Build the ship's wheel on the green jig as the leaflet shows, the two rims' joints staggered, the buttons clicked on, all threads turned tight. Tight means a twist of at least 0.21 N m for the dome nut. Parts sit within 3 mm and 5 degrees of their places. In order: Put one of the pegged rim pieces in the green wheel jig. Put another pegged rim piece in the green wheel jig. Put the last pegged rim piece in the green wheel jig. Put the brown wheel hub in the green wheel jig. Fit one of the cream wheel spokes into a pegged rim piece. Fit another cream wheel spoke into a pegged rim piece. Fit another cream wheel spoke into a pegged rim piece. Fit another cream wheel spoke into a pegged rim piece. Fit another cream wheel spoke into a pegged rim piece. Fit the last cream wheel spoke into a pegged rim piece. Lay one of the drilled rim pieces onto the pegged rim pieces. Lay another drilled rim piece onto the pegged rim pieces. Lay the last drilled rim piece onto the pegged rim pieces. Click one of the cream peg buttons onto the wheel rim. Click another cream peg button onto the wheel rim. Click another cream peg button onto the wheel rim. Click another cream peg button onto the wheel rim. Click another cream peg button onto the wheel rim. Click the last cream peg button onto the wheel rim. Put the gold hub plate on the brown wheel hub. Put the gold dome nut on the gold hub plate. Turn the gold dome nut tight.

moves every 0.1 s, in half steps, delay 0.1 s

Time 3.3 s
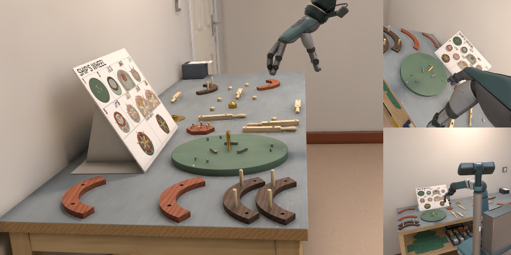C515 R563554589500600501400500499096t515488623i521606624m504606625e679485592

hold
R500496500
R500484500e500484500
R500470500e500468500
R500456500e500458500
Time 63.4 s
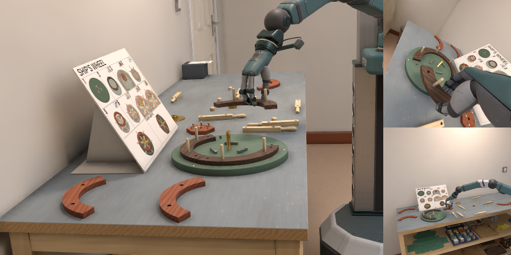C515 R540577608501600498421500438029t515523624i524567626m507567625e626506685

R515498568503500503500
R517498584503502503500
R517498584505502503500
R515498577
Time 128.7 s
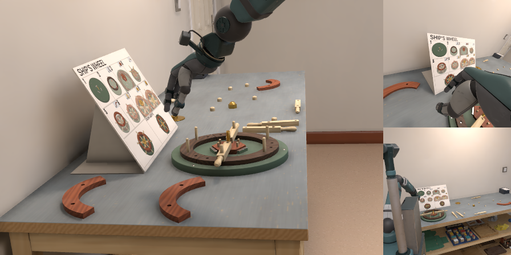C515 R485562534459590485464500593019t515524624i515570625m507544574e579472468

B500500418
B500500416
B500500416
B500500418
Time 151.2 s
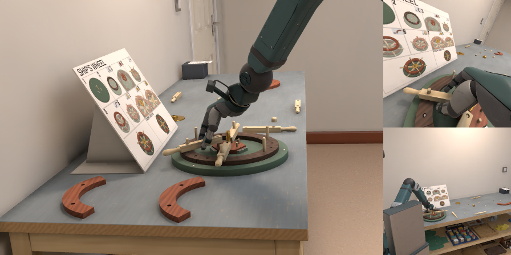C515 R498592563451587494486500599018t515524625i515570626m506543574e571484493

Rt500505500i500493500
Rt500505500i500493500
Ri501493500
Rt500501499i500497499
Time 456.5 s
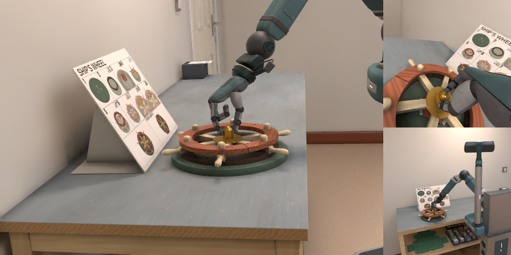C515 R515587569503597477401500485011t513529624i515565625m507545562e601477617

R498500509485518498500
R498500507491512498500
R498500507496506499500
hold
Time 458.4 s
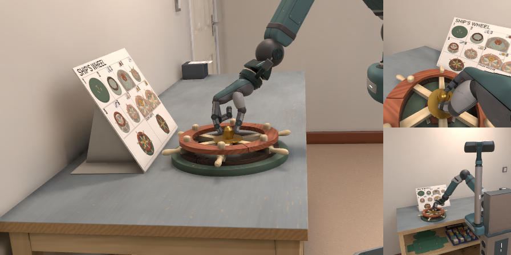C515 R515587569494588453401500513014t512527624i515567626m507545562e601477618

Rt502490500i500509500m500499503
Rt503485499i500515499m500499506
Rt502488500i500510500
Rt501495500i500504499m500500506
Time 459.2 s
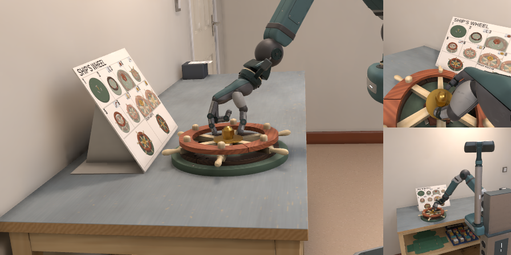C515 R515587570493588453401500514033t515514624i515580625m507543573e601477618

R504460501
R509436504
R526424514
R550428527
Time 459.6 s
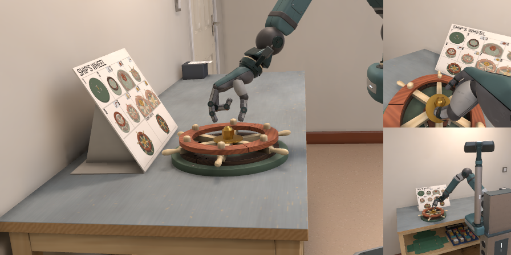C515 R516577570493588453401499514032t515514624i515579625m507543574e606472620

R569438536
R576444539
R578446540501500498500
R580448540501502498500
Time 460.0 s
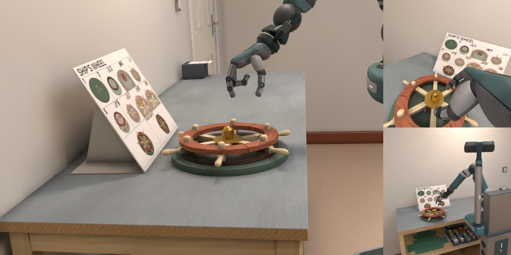C515 R530563578492588453401499514032t515514624i515579625m507543574e621462627

R573452537
R561460530
R545472522
R530482513
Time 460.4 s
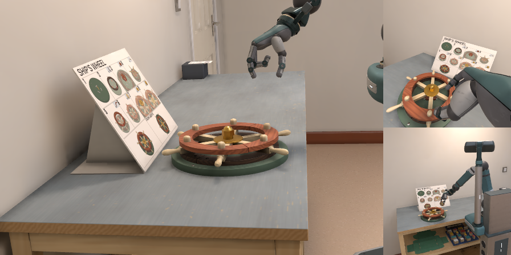C515 R544554586492588453401499515032t515514624i515579625m507543574e640456636

R516490506
R509494504
R505496503
R502498501
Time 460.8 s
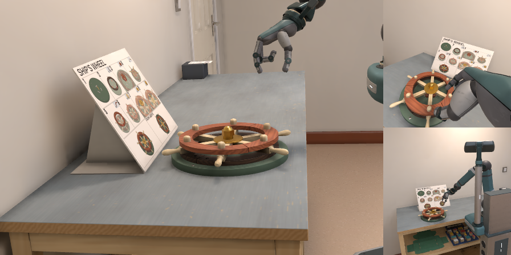C515 R548552587492588454401499515032t515514624i515579625m507543574e646455638

hold
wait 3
R501500498
hold
hold
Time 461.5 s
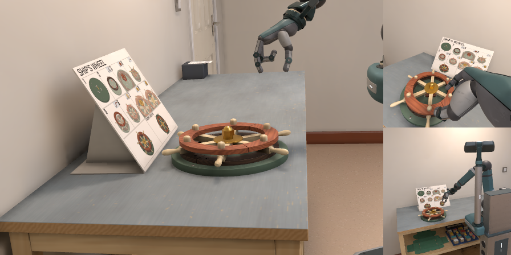C515 R548552587493588454401500515032t515514624i515579625m507543574e646455638

hold
hold
hold
hold
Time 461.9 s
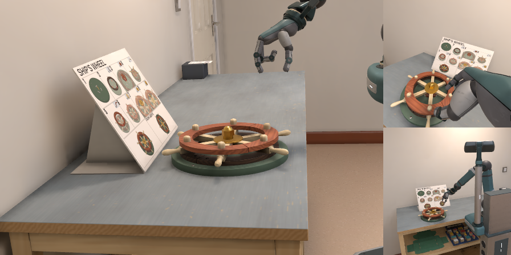C515 R548552587493588454401500515032t515514624i515579625m507543574e646455638

hold
hold
hold
hold
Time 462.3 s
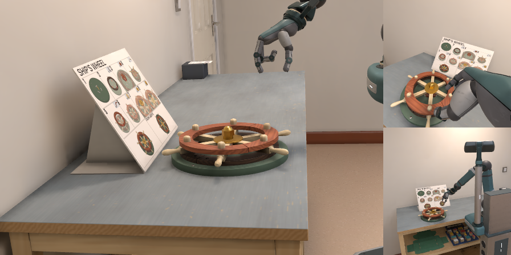C515 R548552587493588454401500515032t515514624i515579625m507543574e646455638

done
